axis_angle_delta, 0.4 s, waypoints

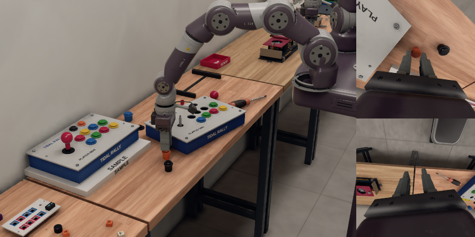R 256 -425 252, 0 0 -100, -26 97 0, 32. L 480 372 54, 0 0 -100, -34 94 0, 25. Base. Camera -302 1646 893, 45 -78 -44, -87 -50 -1

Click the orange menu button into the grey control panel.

right position: 0.0 0.0 0.0; rotation: -0.92 0.21 -0.33 0.1
left position: 0.0 0.0 -1.4; rotation: -0.17 -0.98 0.08 0.1
base: 0.0 0.0 0.0
